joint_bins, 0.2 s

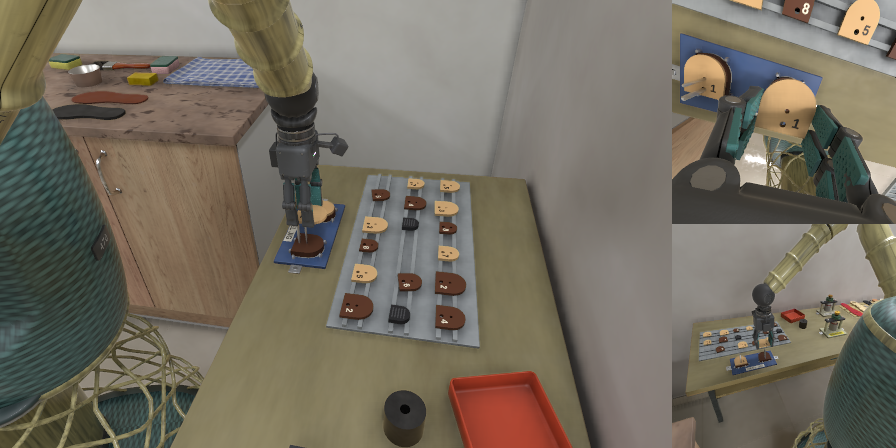R joints 138 5 52 119 -52 -48 99, 523 120 102, 1 0 -100, -30 -95 0, 55. Torso joints 528. Base. Camera 535 -573 591, 5 79 -61, 99 -10 -4

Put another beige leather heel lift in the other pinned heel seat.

129 125 128 131 128 132 131 111 128 128 128 128
